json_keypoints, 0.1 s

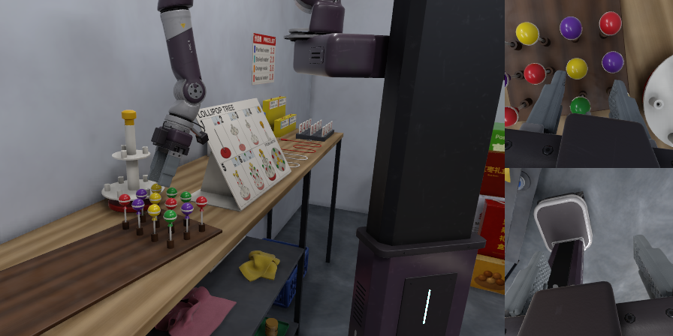R 329 -248 323, 0 0 -100, 0 -100 0, 94. L 106 537 120, -23 35 -91, 90 43 -6, 50. Base. Camera -768 512 401, 93 -22 -28, -22 -98 3
{"right": {"points": [329.7, -248.3, 443.0, 329.5, -191.3, 322.9, 329.5, -305.3, 323.0]}, "left": {"points": [133.5, 494.0, 229.2, 137.7, 551.5, 118.2, 74.5, 521.6, 122.5]}, "base": [0.0, 0.0, 0.000]}

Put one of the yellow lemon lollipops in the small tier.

{"right": {"points": [329.7, -248.5, 442.8, 329.6, -191.5, 322.8, 329.6, -305.5, 322.8]}, "left": {"points": [126.0, 488.3, 222.7, 122.1, 552.2, 115.3, 64.3, 512.7, 116.8]}}
